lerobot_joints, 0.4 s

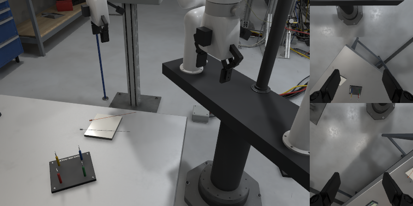R joints 106 -38 -82 103 -37 85 -149, 546 -309 179, 0 0 -100, 0 100 0, 89. L joints 72 -27 -41 118 -18 84 -144, 417 203 226, 0 0 -100, 0 100 0, 89. Camera 857 659 553, -41 -71 -58, -87 50 0
{"right_j1.pos": 106.1, "right_j2.pos": -37.8, "right_j3.pos": -81.6, "right_j4.pos": 102.6, "right_j5.pos": -37.5, "right_j6.pos": 85.0, "right_j7.pos": -149.5, "right_grip.pos": 100, "left_j1.pos": 72.0, "left_j2.pos": -27.5, "left_j3.pos": -40.9, "left_j4.pos": 117.8, "left_j5.pos": -17.7, "left_j6.pos": 83.9, "left_j7.pos": -143.8, "left_grip.pos": 100}

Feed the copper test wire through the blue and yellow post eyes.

{"right_j1.pos": 106.1, "right_j2.pos": -37.8, "right_j3.pos": -81.6, "right_j4.pos": 102.6, "right_j5.pos": -37.5, "right_j6.pos": 85.0, "right_j7.pos": -149.5, "right_grip.pos": 100, "left_j1.pos": 77.6, "left_j2.pos": -13.0, "left_j3.pos": -48.0, "left_j4.pos": 113.4, "left_j5.pos": -9.9, "left_j6.pos": 75.7, "left_j7.pos": -151.0, "left_grip.pos": 66}
